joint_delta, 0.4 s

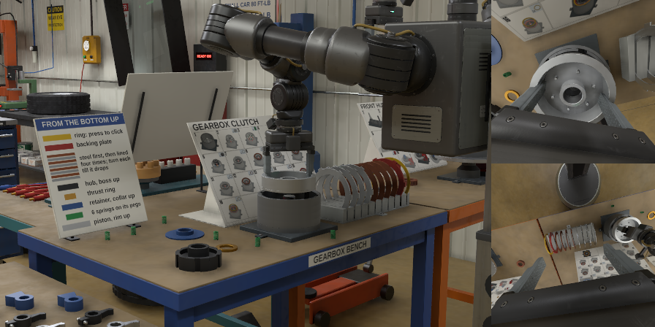R joints 163 20 -124 123 -47 55 -166, 356 -149 1272, 0 0 -100, 0 100 0, 110. L joints 103 18 -111 118 -70 3 158, 441 128 955, 0 0 -100, -50 -87 0, 99. Torso joints 763. Camera -720 1420 1268, 71 -69 -16, -70 -71 0

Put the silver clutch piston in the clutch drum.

R500499501500500500501500 L486518503493518498473511
